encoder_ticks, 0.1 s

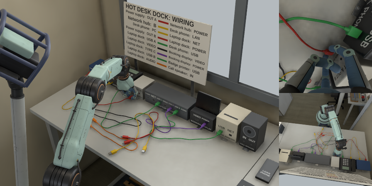R joints -23 33 62 -9 62 34, 621 234 20, 18 3 -98, 97 -16 18, 29, tips 0 28 102, 17 9 147, -17 10 146. Torso joints 41. Base. Camera -495 -911 1179, 59 56 -58, 65 -75 -7
1787,2421,2751,1948,2759,2440,29,0,28,102,17,9,147,-17,10,146,41,0,0,2048

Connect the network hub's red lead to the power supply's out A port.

1787,2421,2752,1948,2759,2440,20,0,29,103,9,5,146,-9,5,146,41,0,0,2048
